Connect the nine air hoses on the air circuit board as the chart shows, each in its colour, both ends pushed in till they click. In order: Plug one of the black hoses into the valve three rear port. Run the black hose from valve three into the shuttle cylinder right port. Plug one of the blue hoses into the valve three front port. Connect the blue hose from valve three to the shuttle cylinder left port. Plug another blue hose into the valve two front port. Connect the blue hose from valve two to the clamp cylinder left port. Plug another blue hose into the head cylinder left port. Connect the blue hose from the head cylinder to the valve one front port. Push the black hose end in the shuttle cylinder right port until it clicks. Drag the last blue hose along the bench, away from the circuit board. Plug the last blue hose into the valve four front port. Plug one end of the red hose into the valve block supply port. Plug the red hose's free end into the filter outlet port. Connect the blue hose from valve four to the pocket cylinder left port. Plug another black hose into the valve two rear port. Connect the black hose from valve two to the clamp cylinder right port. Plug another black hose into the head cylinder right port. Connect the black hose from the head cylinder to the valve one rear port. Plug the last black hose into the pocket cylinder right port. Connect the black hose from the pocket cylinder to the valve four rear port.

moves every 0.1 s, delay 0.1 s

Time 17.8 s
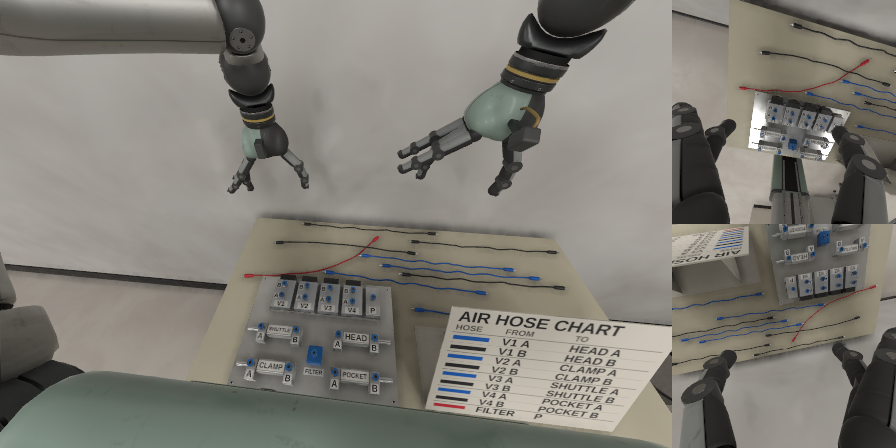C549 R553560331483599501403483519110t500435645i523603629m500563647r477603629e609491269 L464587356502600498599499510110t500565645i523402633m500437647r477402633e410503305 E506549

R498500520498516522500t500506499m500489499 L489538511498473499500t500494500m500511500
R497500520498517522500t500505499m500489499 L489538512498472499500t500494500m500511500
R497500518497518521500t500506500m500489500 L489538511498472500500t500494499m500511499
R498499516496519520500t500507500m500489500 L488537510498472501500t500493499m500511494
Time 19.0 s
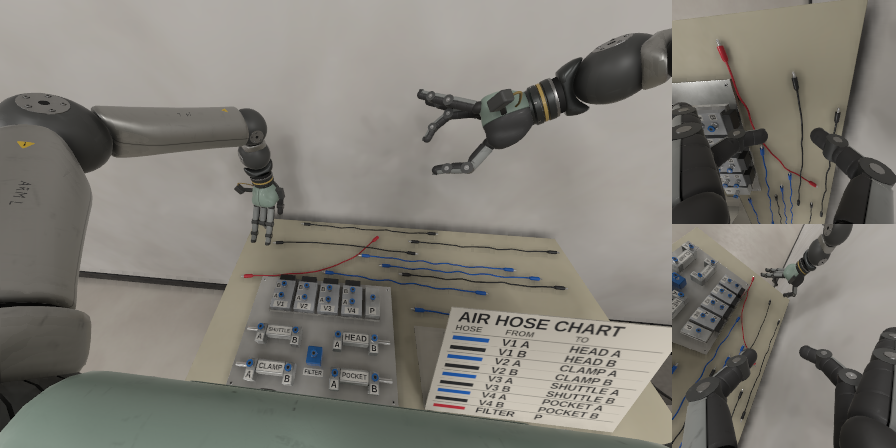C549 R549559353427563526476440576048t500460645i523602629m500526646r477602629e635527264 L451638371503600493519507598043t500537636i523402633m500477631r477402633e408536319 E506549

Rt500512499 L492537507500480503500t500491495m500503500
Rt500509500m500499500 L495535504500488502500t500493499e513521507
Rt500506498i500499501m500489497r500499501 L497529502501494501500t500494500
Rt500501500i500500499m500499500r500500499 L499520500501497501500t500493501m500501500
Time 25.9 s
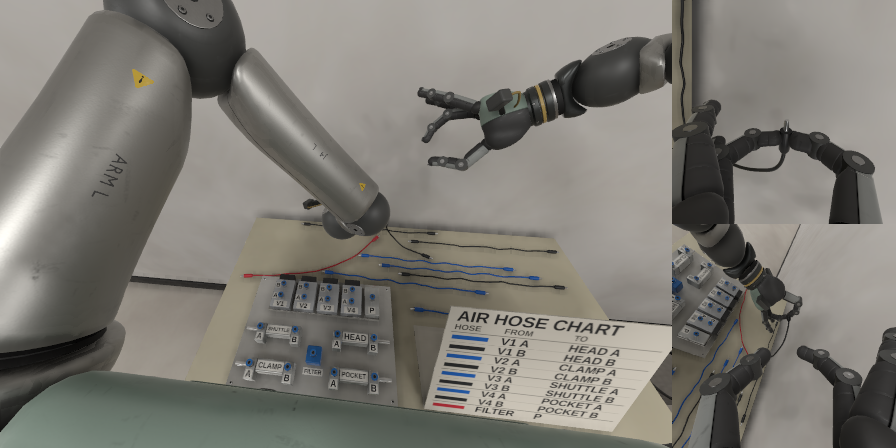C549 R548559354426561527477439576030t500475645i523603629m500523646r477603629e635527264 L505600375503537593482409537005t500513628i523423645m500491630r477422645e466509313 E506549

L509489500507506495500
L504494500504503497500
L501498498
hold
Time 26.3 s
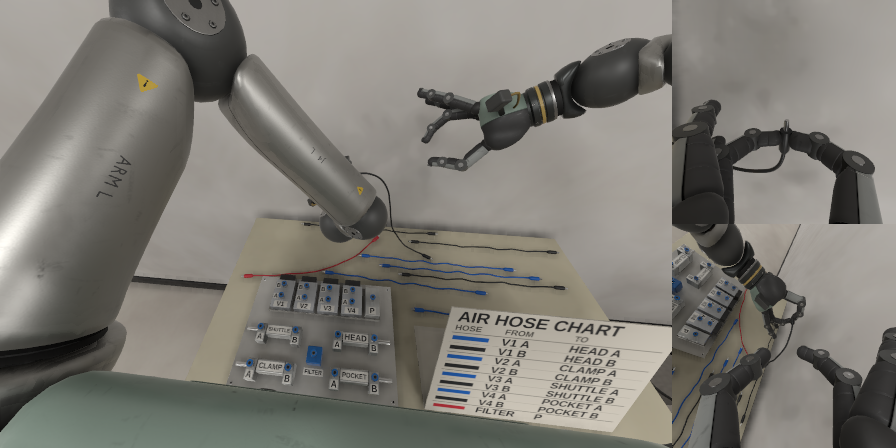C549 R548559353426561527477439576030t500475645i523603629m500523646r477603629e636527264 L510595375515525596477407528005t500513628i523423645m500491630r477422645e466510313 E506549

hold
hold
hold
L498500499
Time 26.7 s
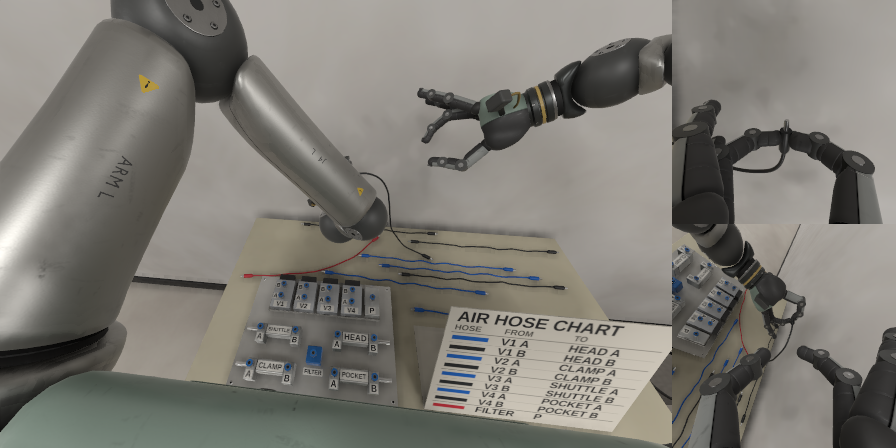C549 R548559353426561527477439576030t500475645i523603629m500523646r477603629e636527264 L510595375515525596477407528005t500513628i523423645m500491630r477422645e466510313 E506549

L497500499
hold
hold
hold
B496501500
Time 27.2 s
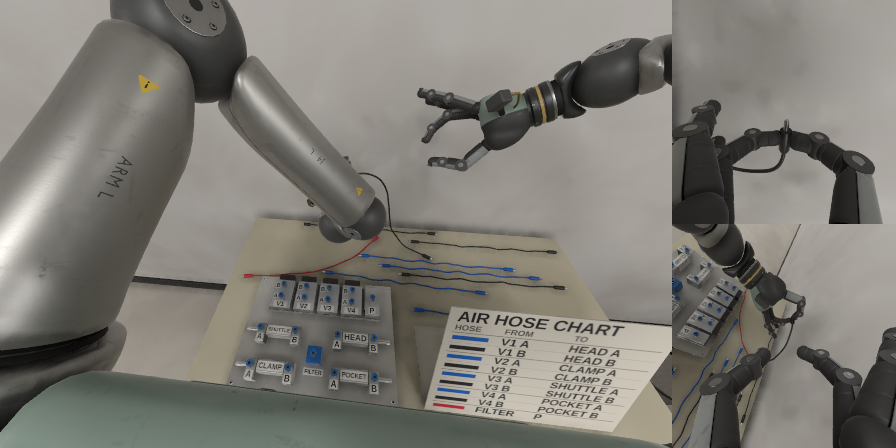C549 R548559353426561527477439576030t500475645i523603629m500523646r477603629e636527264 L510595375515525596477407528005t500513628i523423645m500491630r477422645e465510314 E506549

B485505500
B470511499
B458516499
B451518499
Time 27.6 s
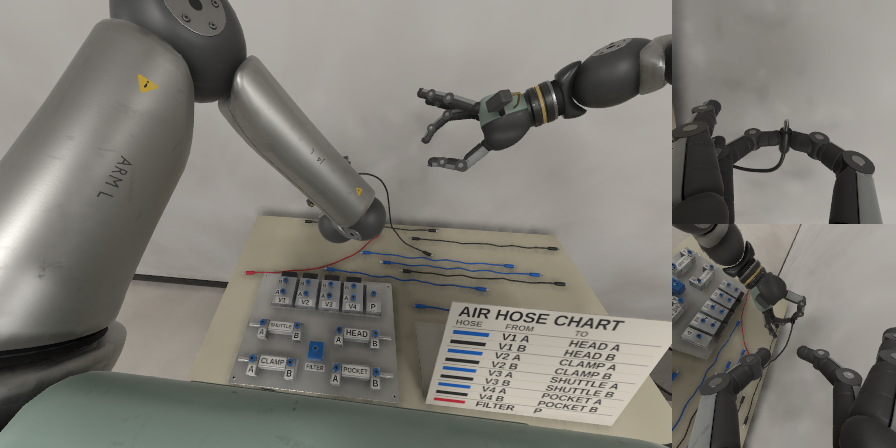C550 R548560352426561526477440576030t500475645i523603629m500523646r477603629e634527260 L509596374515525596477407528005t500513628i523423645m500491630r477422645e464510310 E506549

B451518499
B457515499
B470511500
B486505500
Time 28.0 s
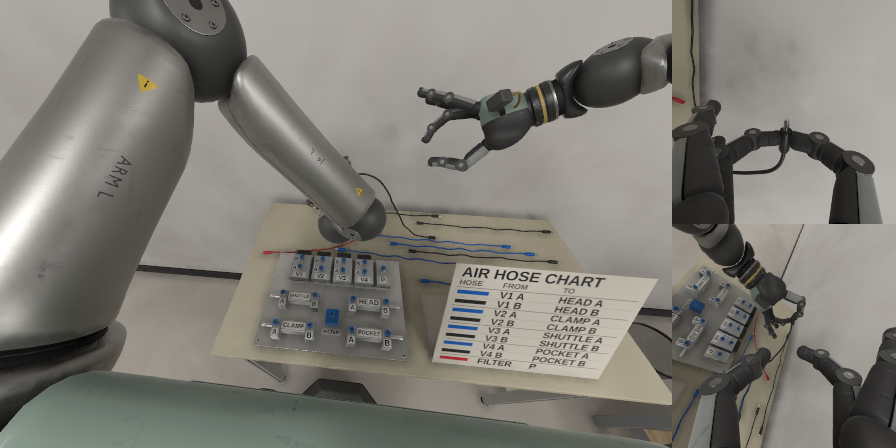C549 R548558354426561528477438575030t500475645i523603629m500523646r477603629e637527266 L510594376515524596477407527005t500513627i523423645m500491630r477422645e467511316 E506549

hold
hold
Lt500486490m500521486r500501500
hold
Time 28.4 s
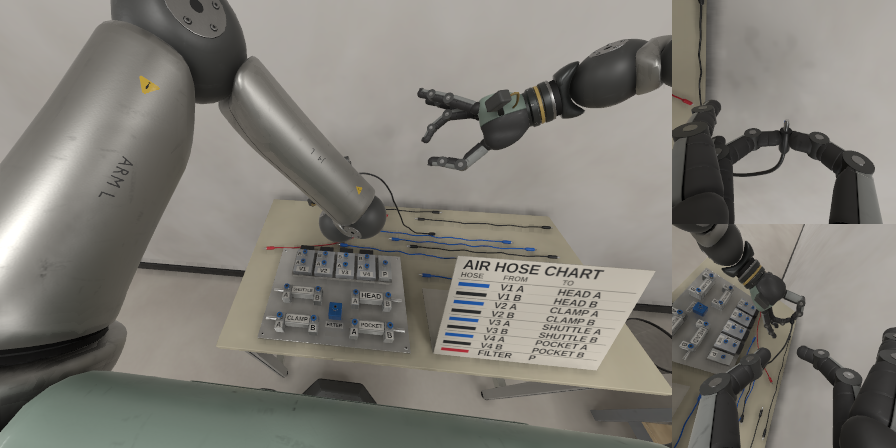C549 R548560354426561527477439576030t500475645i523603629m500523646r477603629e635527264 L510596376515525596477407528005t500513627i523423645m500491630r477422645e465511313 E506549

hold
hold
hold
hold
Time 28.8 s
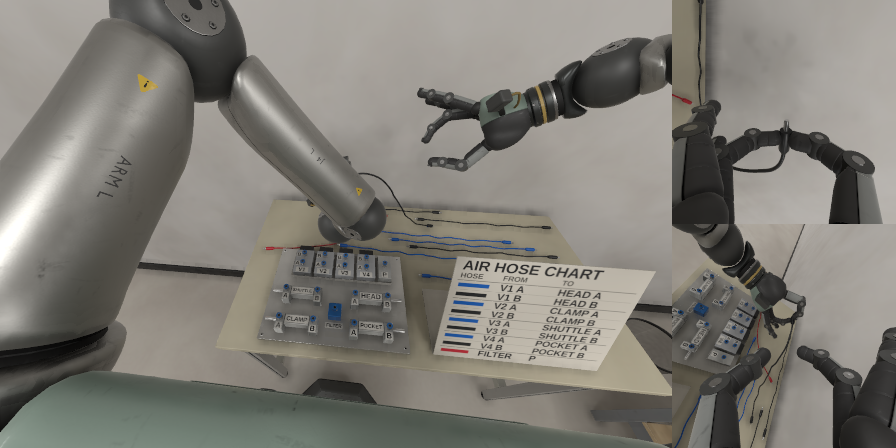C549 R548559353426561527477439576030t500475645i523603629m500523646r477603629e636527264 L510594375515525596477407527005t500513627i523423645m500490630r477423645e466510314 E506549

hold
hold
hold
hold
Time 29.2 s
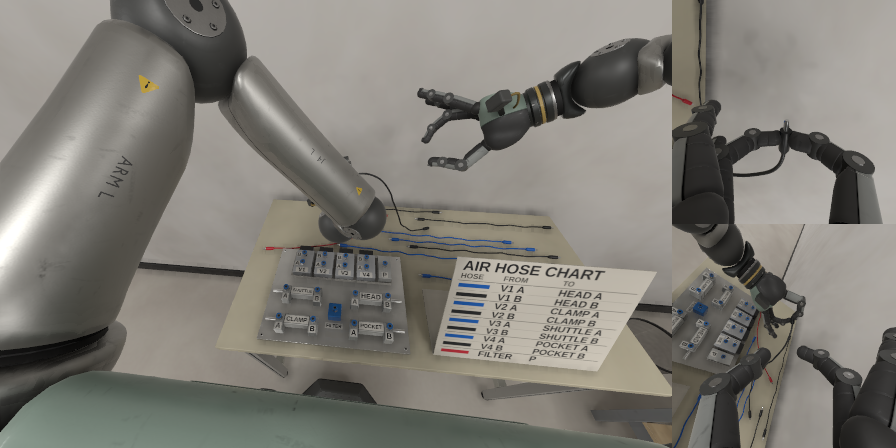C549 R548559353426561527477439576030t500475645i523603629m500523646r477603629e635527263 L510595375515525596477407528005t500513627i523423645m500490630r477423645e465510313 E506549

hold
R497501502497501500500
R494504506494503500500
R490508511489506500500
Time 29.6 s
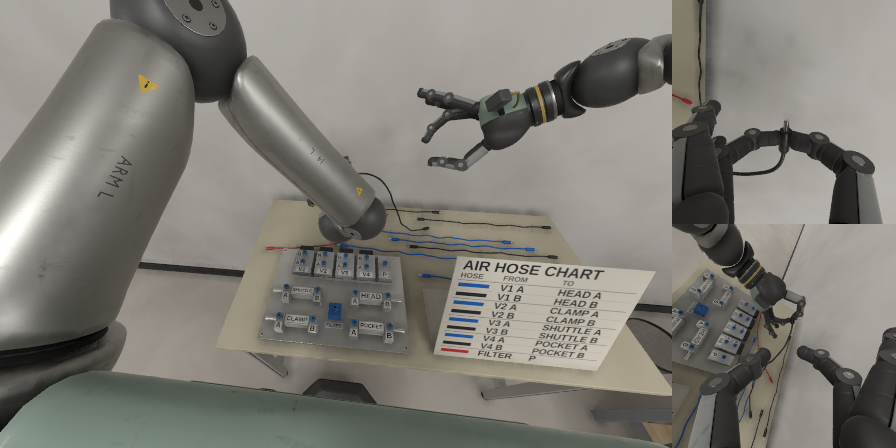C549 R548559354426562526478440577030t500475645i523603629m500523646r477603629e635527265 L510595375515525596477407528005t500513627i523423645m500490630r477423645e465510314 E506549

R487512514484508500500
R485514517481510500500
R484515520479511500500
R484515520478511501500 L499499498
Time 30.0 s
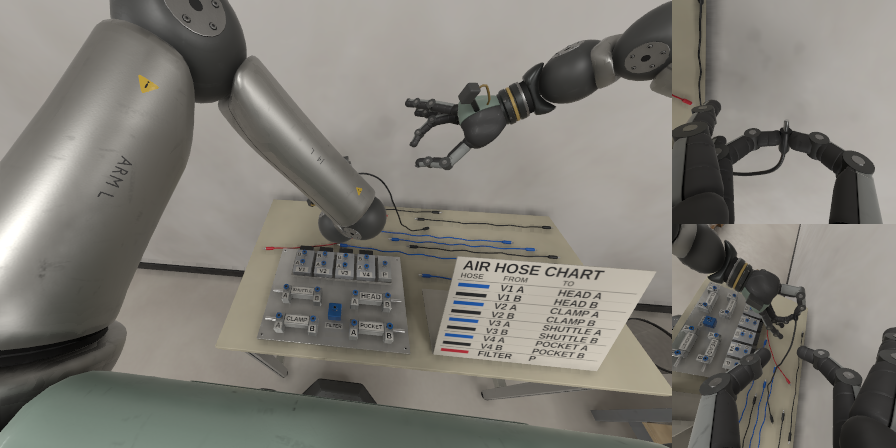C549 R543565360428567520487459590030t500475645i523603629m500523646r477603629e629525275 L510595375515525596477407528005t500513627i523423645m500490630r477423645e465510314 E506549

R484516520477511502500
R484516520477511503500
R484516520477510503500e466501533
R484516518478509503500e464504532
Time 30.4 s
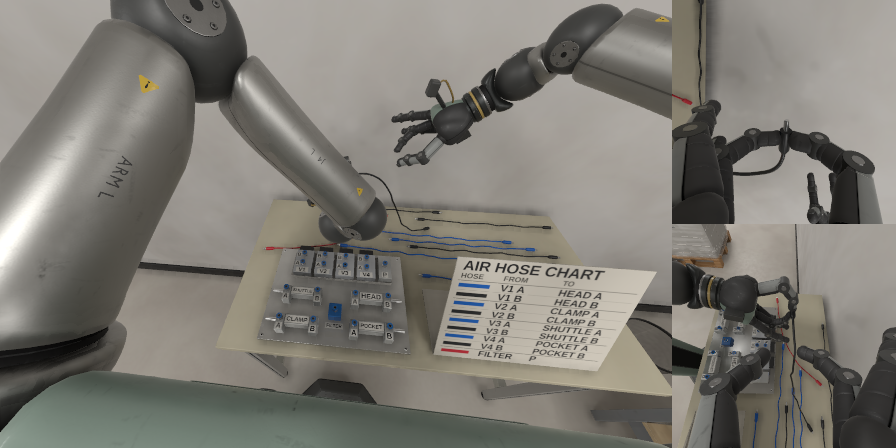C549 R537572369429570507504493600030t500475645i523603629m500523646r477603629e617525289 L510595375515525596477407528005t500513627i523423645m500490630r477423645e466510313 E506549

R482516515481508503500
R479519510486506502500
R478519505492503501500e479517519
R479517500e487517513
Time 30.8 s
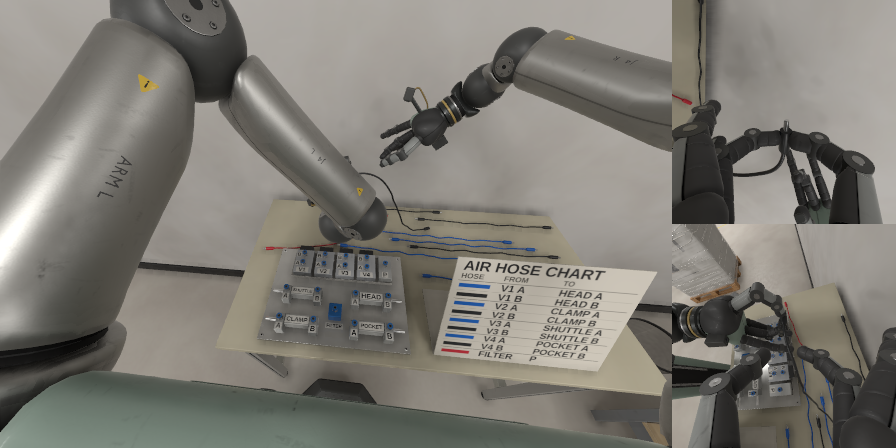C549 R529580376426567495514522596030t500475645i523603629m500523646r477603629e604528300 L510595375515525596477407528005t500513627i523423645m500490630r477423645e466510313 E506549

R480517497
R485511497
R490507497
R494503498
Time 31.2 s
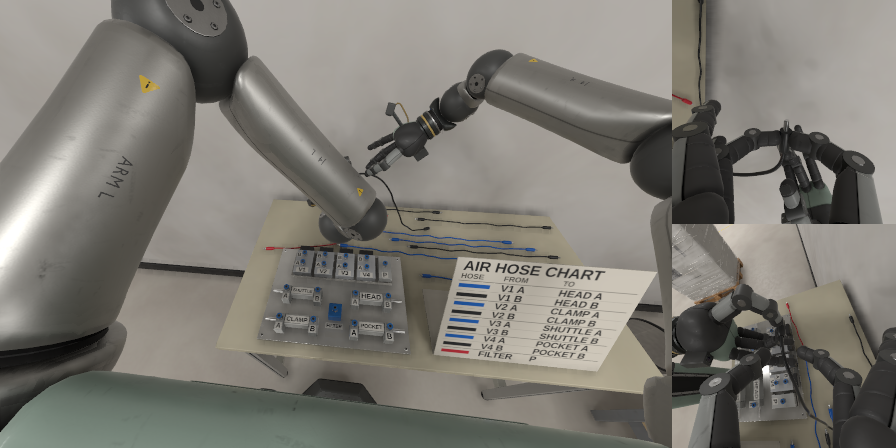C549 R522587376426567494515525596030t500475645i523603629m500523646r477603629e601534304 L510595375515525596477407528005t500513627i523423645m500490630r477423645e466510313 E506549

hold
hold
hold
hold
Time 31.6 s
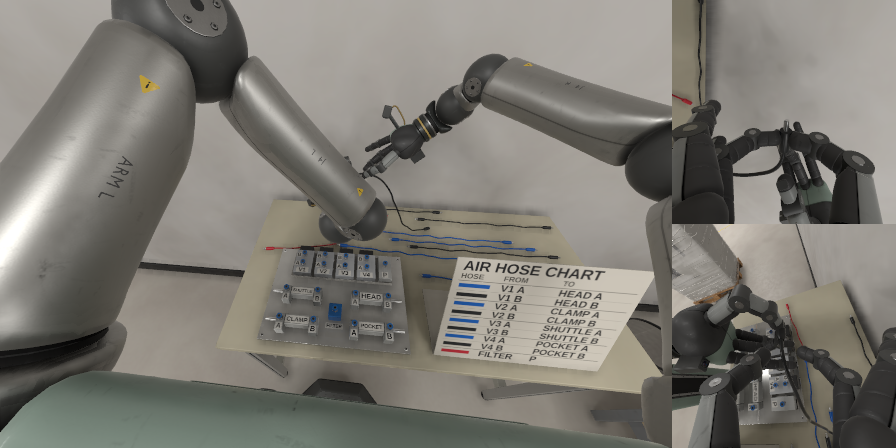C549 R520588376426567494515525596030t500475645i523603629m500523646r477603629e601535304 L510595375515525596477407528005t500513627i523423645m500490630r477423645e466510313 E506549

hold
hold
R499499498
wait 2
R495499498
R492500498
R488501498
R486502498
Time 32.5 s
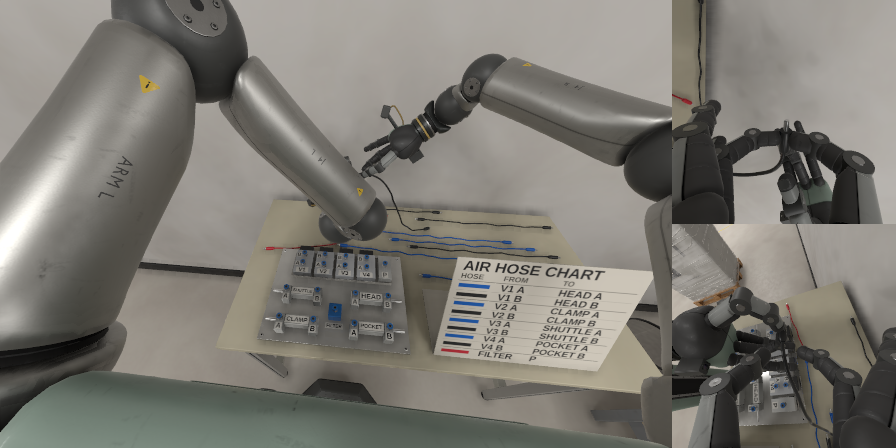C549 R519588376426567494515525596030t500475645i523603629m500523646r477603629e600535305 L510595375515525596477407528005t500513627i523423645m500490630r477423645e466510313 E506549

R486504498
R488505498e491509506
R491504498e493511506
R495502498e494507504
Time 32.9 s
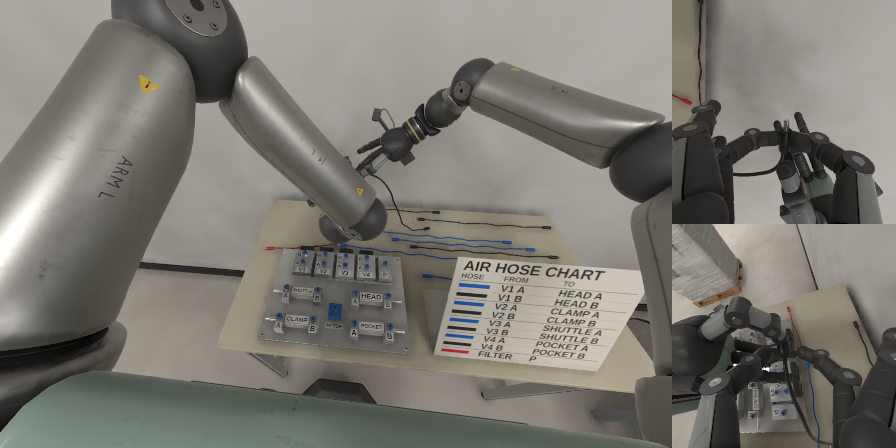C549 R514590375426567494515525596030t500475645i523603629m500523646r477603629e598538306 L510595375515525596477407528005t500513627i523423645m500490630r477423645e466510313 E506549

R498501499e495503503
hold
R499499498
Rt500502500m500499500
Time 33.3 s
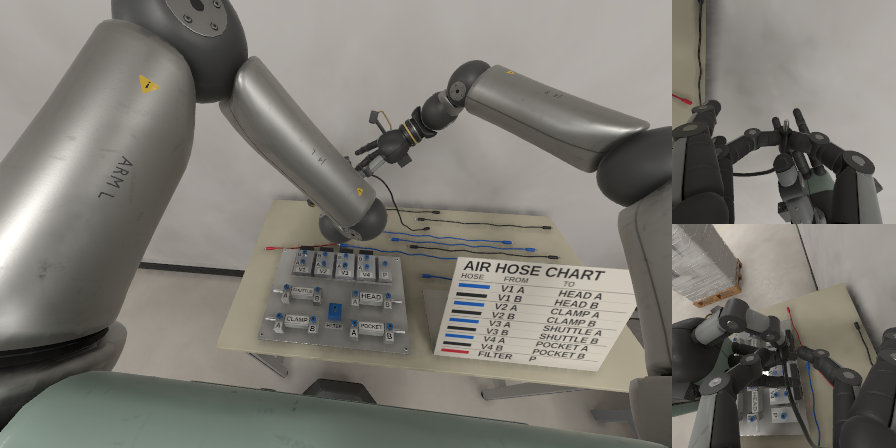C549 R513591375426567494515525596030t500475645i523603629m500523646r477603629e597540307 L510595375515525596477407528005t500513627i523423645m500490630r477423645e466510313 E506549

Rt500505500m500495500
Rt500505500
Rt500505500m500495500
Rt500505500m500495500
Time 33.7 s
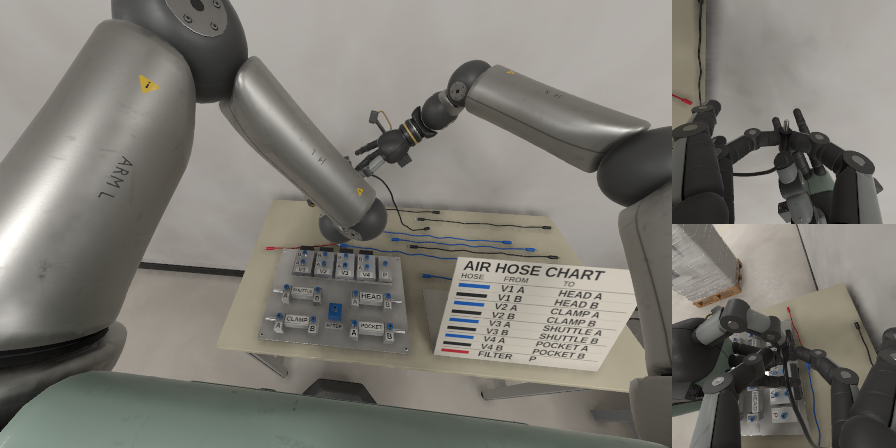C549 R513591375426567494515525596022t500479645i523603629m500519646r477603629e598540307 L510595375515525596477407528005t500513627i523423645m500490630r477423645e466510313 E506549

Rt500505500m500495500
Rt500505500m500495500
Rt500505500m500495500
Rt500505500m500495500
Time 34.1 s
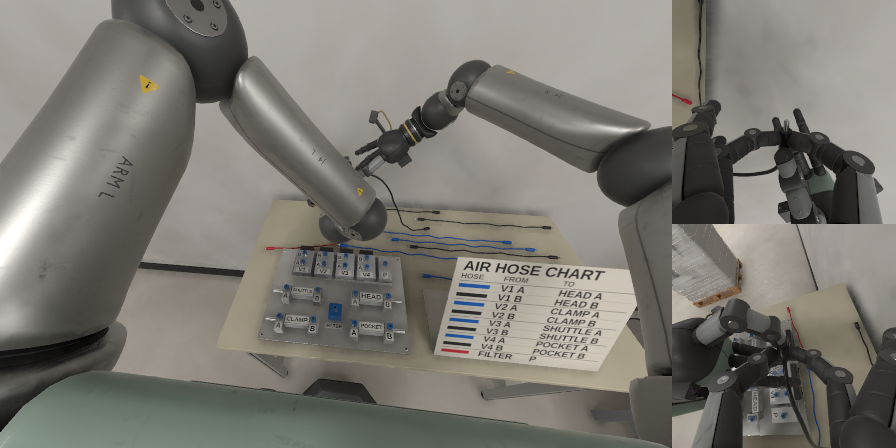C549 R513591375426567494515525596012t500484645i523603629m500514647r477603629e598540307 L510595375515525596477407528005t500513627i523423645m500490630r477423645e466510313 E506549

Rt500505500m500500499
Rt500505498i500498502m500491496r500498502
Rt500511494i500494505m500481491r500494505
Rt500516492m500473487
Ri500494505m500475487r500494505
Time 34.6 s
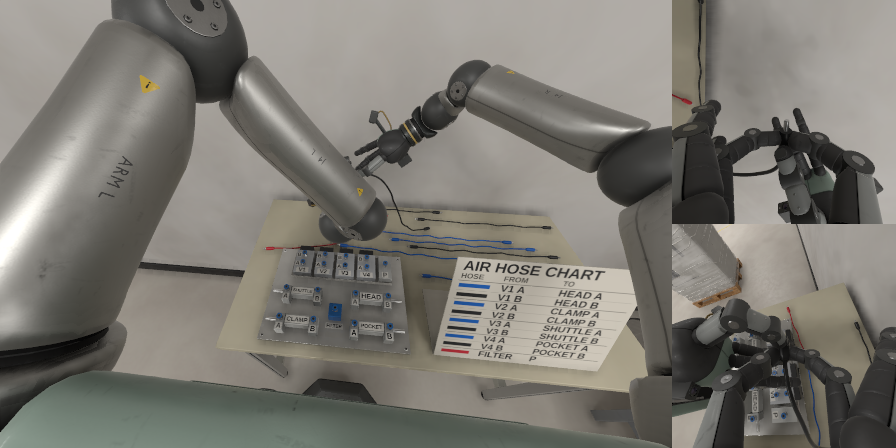C549 R513591375426567494515525596008t500487645i523600631m500512646r477600631e598540307 L510595375515525596477407528005t500513627i523423645m500490630r477423645e466510313 E506549

Ri500494505r500494505
Ri500494505r500494505
Ri500493505r500493505
Ri500494504r500494504 Lt500489493m500517491
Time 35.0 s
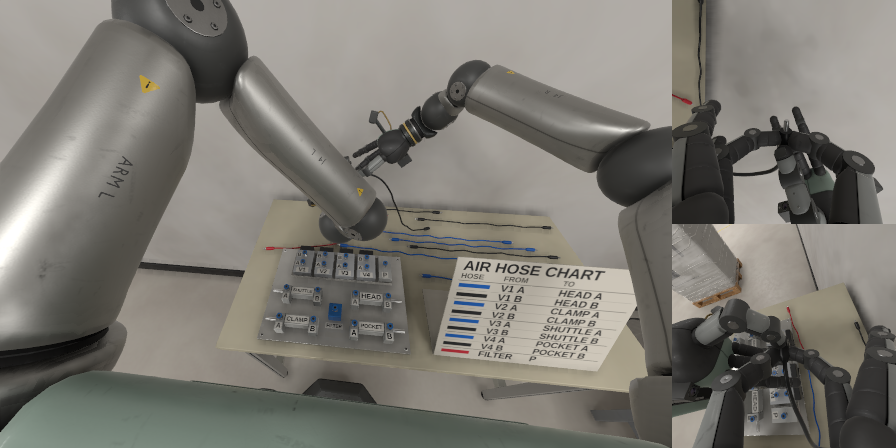C549 R513591375426567494515525596007t500487645i523594637m500512646r477594637e598540307 L510595375515525596477407528005t500513627i523423645m500490630r477423645e466510313 E506549

Lt500496498m500506498
Ri500496503r500496503 Lt500501500m500501500
Ri500496503r500496503 Lm500500499
Lt500501499m500500499
